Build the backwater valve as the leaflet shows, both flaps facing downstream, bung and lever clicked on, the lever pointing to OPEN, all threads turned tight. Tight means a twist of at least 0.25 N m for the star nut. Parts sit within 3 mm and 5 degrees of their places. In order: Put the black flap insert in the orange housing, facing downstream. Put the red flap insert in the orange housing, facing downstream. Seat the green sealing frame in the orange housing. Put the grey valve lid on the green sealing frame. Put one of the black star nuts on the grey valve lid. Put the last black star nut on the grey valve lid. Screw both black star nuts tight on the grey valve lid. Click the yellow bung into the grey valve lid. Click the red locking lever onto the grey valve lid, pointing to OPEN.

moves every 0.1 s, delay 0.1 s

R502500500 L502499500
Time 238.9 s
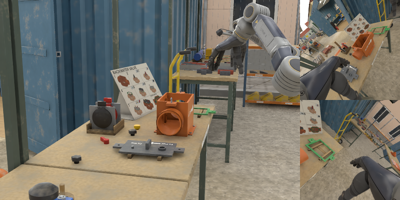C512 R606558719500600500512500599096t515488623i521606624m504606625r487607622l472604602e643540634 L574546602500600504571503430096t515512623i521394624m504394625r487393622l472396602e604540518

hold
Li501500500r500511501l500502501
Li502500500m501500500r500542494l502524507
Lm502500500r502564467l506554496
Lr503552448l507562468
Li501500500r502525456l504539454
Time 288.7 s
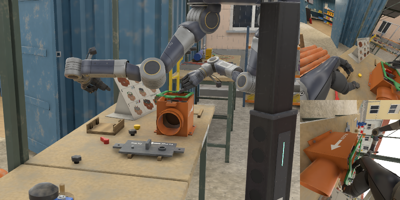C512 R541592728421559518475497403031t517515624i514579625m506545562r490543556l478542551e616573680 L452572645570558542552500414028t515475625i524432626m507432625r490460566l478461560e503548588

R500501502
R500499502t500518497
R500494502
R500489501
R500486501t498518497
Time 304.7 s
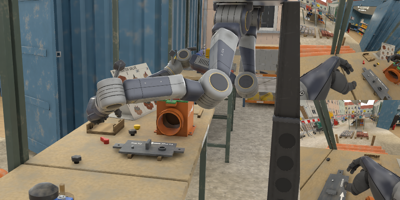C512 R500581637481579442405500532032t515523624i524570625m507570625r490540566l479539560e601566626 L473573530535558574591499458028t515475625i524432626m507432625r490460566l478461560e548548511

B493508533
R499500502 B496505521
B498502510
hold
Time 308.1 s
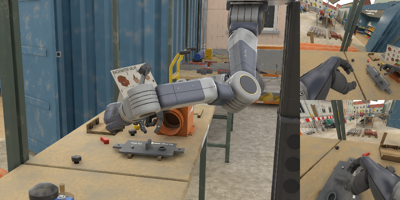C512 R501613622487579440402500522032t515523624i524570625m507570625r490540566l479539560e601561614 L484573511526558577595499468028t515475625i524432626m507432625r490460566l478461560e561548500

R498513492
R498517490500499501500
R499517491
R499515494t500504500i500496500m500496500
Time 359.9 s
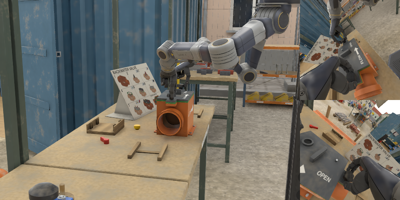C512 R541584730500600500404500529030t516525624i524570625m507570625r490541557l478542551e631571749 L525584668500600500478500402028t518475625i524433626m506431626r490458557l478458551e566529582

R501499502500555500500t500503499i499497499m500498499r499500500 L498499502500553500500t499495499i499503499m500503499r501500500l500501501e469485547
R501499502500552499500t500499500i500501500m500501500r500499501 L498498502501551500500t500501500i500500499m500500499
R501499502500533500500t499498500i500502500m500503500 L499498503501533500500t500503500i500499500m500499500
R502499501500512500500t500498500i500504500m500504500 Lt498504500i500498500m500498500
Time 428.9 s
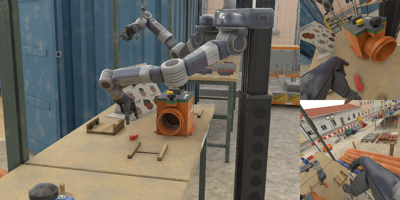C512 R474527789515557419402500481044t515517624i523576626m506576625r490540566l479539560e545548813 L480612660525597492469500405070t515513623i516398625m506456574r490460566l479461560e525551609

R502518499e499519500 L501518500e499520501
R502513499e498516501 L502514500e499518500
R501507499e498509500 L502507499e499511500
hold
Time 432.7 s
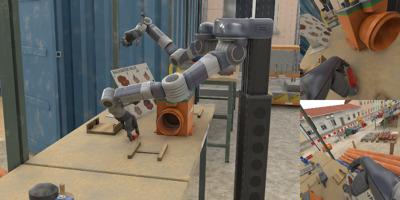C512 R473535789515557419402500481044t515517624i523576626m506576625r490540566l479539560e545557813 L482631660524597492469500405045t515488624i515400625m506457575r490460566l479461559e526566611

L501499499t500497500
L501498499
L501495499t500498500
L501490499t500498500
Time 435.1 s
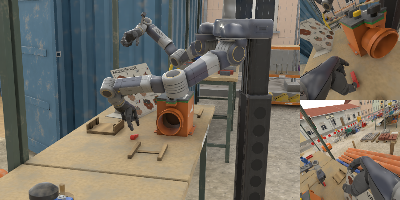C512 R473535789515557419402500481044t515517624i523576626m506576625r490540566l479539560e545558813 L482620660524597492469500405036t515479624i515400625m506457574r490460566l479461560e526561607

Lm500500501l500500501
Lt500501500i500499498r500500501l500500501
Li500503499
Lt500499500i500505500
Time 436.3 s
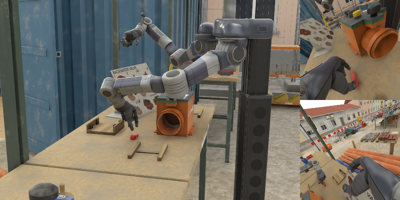C512 R473535789515557419402500481044t515517624i523576626m506576625r490540566l479539560e545558813 L482620660524597492469500405022t515475624i515420625m506457574r490460566l478461560e526561607

Li500505500
Lt500497500i500504500
Lt500497500i500504500
Lt500497500i500504500
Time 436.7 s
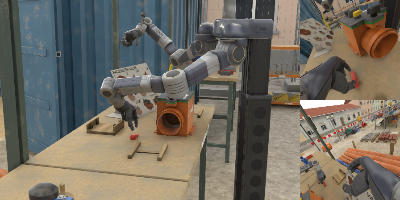C512 R473535789515557419402500481044t515517624i523576626m506576625r490540566l479539560e545558813 L482620660524597492469500405016t515472624i515426625m506457574r490460566l478461560e526561607

Lt500497500i500504500
Lt500497500i500504500
Lt500497500i500504500
Lt500496500i500504500
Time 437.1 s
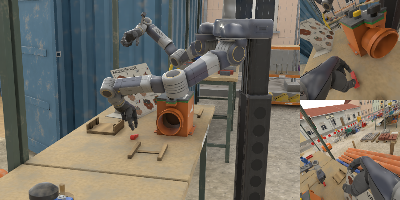C512 R473535789515557419402500481044t515517624i523576626m506576625r490540566l479539560e545558813 L482620660524597492469500405010t515468624i516430625m506457574r490460566l478461560e526561607

Li499504500
Lt499496500i499504500
Lt500496500i500504500
Lt500496500i501505500
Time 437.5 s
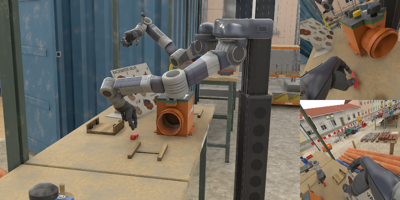C512 R473535789515557419402500481044t515517624i523576626m506576625r490540566l479539560e545558813 L482620660524597492469500405004t515464624i515434625m506457574r490460566l478461560e526561607

Lt500496500i501505500
Lt500496500i500505500
Lt500496500i500505500
Lt500497500i500505500
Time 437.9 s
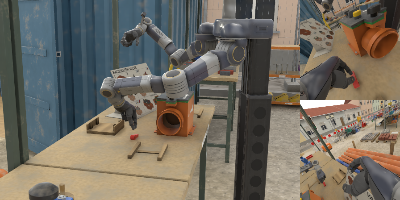C512 R473535789515557419402500481044t515517624i523576626m506576625r490540566l479539560e545558813 L482620660524597492469500405000t515460624i516440625m506457574r490460566l478461560e526561607

Lt500507500i500499500
L501502499500499500500t499517500i499489500
L502505500t500525500i499480500
L502509500500499501500t500528500i499474500
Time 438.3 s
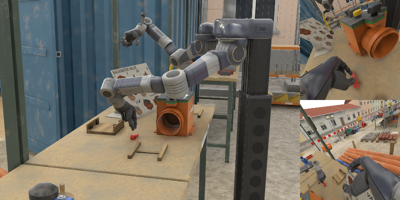C512 R473535789515557419402500481044t515517624i523576626m506576625r490540566l479539560e545558813 L482621660525597492470500405013t515472625i515433626m506456574r490460566l478461560e526562608

L503513501t500526500i500475500
L503514501
L502513500
L501511499
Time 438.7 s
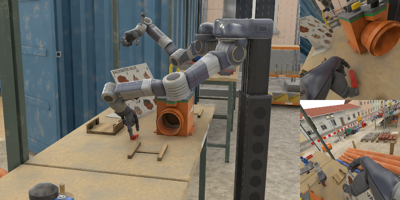C512 R473535789515557419402500481044t515517624i523576626m506576625r490540566l479539560e545558813 L482626661524597492471500404049t515497625i515409626m506456574r490460566l478461560e527564608

L501510499i500499500
L501507499
L501504499
L501501500501499501500
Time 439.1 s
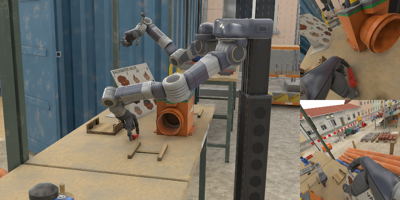C512 R473535789515557419402500481044t515517624i523576626m506576625r490540566l479539560e545558813 L482630660524597492471500404051t515498625i515408626m506456574r490460566l478461560e527566610

hold
L502499499500500500500
hold
L501500499t500497500i500504500
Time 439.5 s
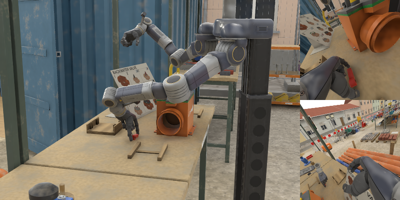C512 R473535789515557419402500481044t515517624i523576626m506576625r490540566l479539560e545558813 L482631660524597493471500404051t515498625i515408626m506456574r490460566l478461560e527566609

hold
Lt500497500i500504500
Lt500497500i500504500
Lt500497500i500504500
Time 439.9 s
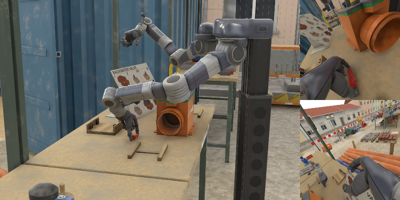C512 R473535789515557419402500481044t515517624i523576626m506576625r490540566l479539560e545558813 L482631660524597493471500404046t515496625i515412626m506456574r490460566l478461560e527566610

Lt500497500i500504500
Lt500497500i500504500
Lt500497500i500504500
Lt500501500i500501500
Lt500495500i500506500m500500499r500500499l500500499
Lt501488499i501512499m500500497r500500497l501500497
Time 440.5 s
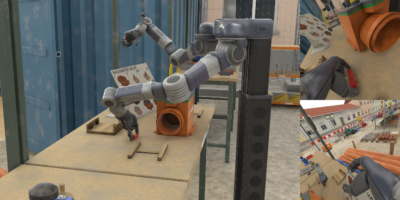C512 R473535789515557419402500481044t515517624i523576626m506576625r490540566l479539560e545558813 L482631660524597493471500404042t515493625i515416626m506456574r490460566l478461560e527566610

Lt501484499i501515499
Lm500500497r500500497
Lt501483499i501517498m500500497r500500497l501499498
Lm500500497l501500498
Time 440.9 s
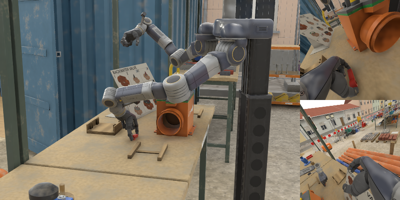C512 R473535789515557419402500481044t515517624i523576626m506576625r490540566l479539560e545558813 L482631660524597493471500404039t515491624i515418626m506456571r490460563l479461557e527566610

Lm500500497r500500497l500500498
Lm500500497r500500497l500500498
hold
Lm500500497r500499497l500499498
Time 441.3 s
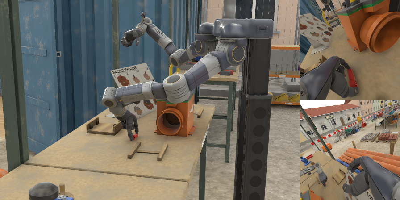C512 R473535789515557419402500481044t515517624i523576626m506576625r490540566l479539560e545558813 L482631660524597493471500404039t515491625i515418625m506456567r490460559l479460554e527566610

L501498500
L501497500m500500497l500499498
L501495499501500501500
L502492499502501503500m500499498r500499499l500499499e501495494
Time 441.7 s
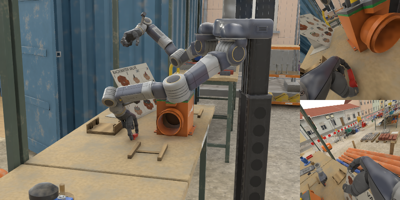C512 R473535789515557419402500481044t515517624i523576626m506576625r490540566l479539560e545558813 L482630661524597493471500404039t515491625i515418625m506456564r490459557l478459552e527566610

L503491501503502506500
L503492502505503510500
L503493503508505514500t500483498r499498499
L504493504510506517500
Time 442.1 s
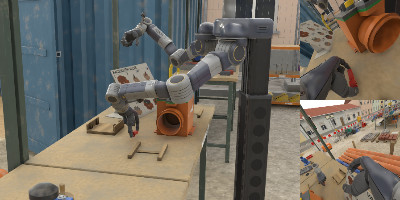C512 R473535789515557419402500481044t515517624i523576626m506576625r490540566l479539560e545557813 L482627662511599498467502406040t515491625i515418625m506455563r490458556l478458551e530566605

L505495505510506518500
L505496505510506519500
L504496505510506519500e524513487
L504496504510506518500
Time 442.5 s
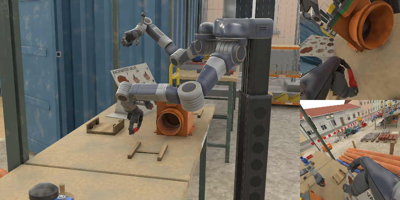C512 R474535789515557419402500481044t515517624i523576626m506576625r490540566l479539560e545557813 L483625665484598514457506410039t514491624i515418625m506455563r490457556l478458551e540572597

L504497504510506518500
L504497504511506518500
L504497504511506518500
L504498505510506519500
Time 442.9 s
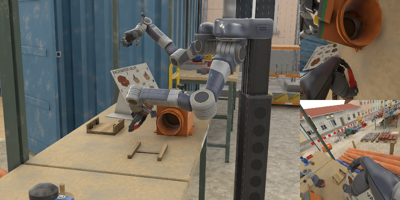C512 R473535789515557419402500481044t515517624i523576626m506576625r490540566l479539560e545557813 L483623668460586532447506415039t514491624i515418625m506455563r490457556l478458551e552579594

L503498505509506518500e523517504
L503498504509506517500e520515506
L503500503509505515500e518515508
L502501503507504512500
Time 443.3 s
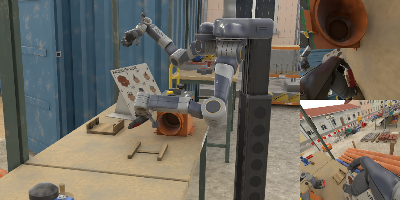C512 R473535789515557419402500481044t515517624i523576626m506576625r490540566l479539560e545557813 L484621671442567547439502421039t514491624i515418625m506455563r490457556l478458551e563587596

L501502502504503508500
L501502500502502504500
L502502499
hold
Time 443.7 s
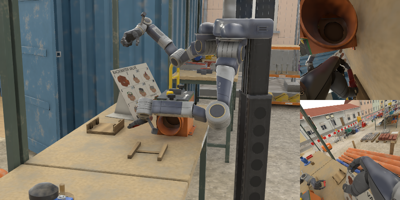C512 R473535789515557419402500481044t515517624i523576626m506576625r490540566l479539560e545557813 L484622672438558553435500424039t514491624i515418625m506455563r490457556l478458551e567591599

hold
hold
L501501500
L500503500500500501500
L501506500
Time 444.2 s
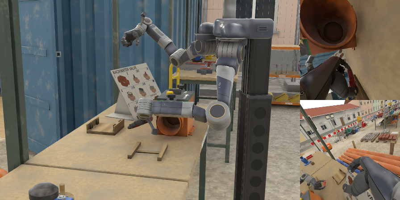C512 R473535789515557419402500481044t515517624i523576626m506576625r490540566l479539560e545557813 L484623672438558553435500424039t514491624i515418625m506455563r490457556l478458551e567591599

L501508500
L501510499500499500500
L501511499
L501512499
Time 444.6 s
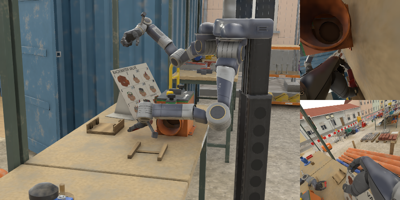C512 R473535789515557419402500481044t515517624i523576626m506576625r490540566l479539560e545557813 L483627672437557552436500423039t514491624i515418625m506455563r490457556l478458551e568593600

L501511500
L501508500
L501505499
hold
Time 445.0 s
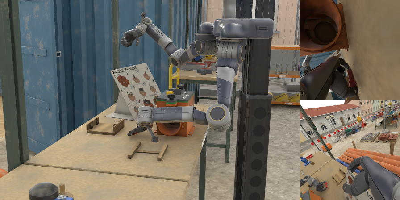C512 R473535789515557419402500481044t515517624i523576626m506576625r490540566l479539560e545557813 L483631672437557552436500423039t514491624i515418625m506455563r490457556l478458551e568594602

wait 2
Lt500492500i501508500
Lt501500500i500501500
Lt500502500i500499500
Lt500503500i500497500
Lt500503500i500496500
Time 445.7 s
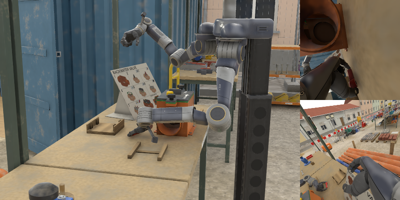C512 R473535789515557419402500481044t515517624i523576626m506576625r490540566l479539560e545557813 L483631672437557552436500423042t515493624i515417626m506455563r490457556l478458551e568594602

Lt500507500i500491500m500501503r500501502l500501501
Lt500505500i500493500m500501506r501504503l500500503
Lt500503500m500500507r500501505l500501503
L501497499m500500506r500501504l501502506
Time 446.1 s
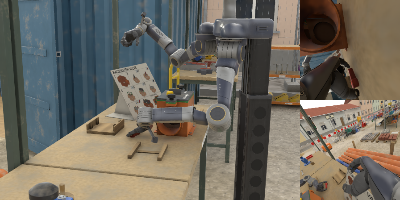C512 R473535789515557419402500481044t515517624i523576626m506576625r490540566l479539560e545557813 L483631672437557552436500423051t515499624i515409626m506456565r490459557l478459552e568594602

L501494499m500500506r500500507e498496496
L501488499l500500503
L502483499l500500502
L504476498
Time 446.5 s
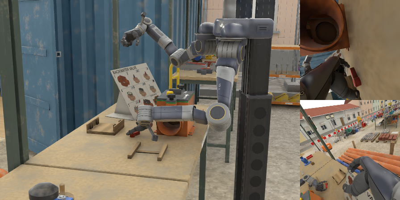C512 R473535789515557419402500481044t515517624i523576626m506576625r490540566l479539560e545557813 L483629672437557552436500423052t515499624i515408626m506456573r490460564l478461558e568593601

L505472496
L506473495l501500501e501493490
L507476494e502493490
L506482495e501495493
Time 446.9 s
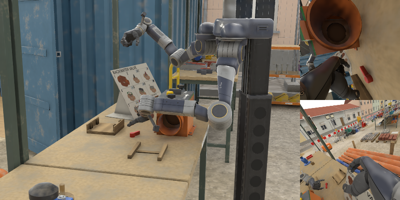C512 R473535789515557419402500481044t515517624i523576626m506576625r490540566l479539560e545557813 L485617671437557552436500423052t515499624i515408626m506456574r490460566l478461559e569591598

L504488497e500497497
L502494499e500498499
hold
L501500499
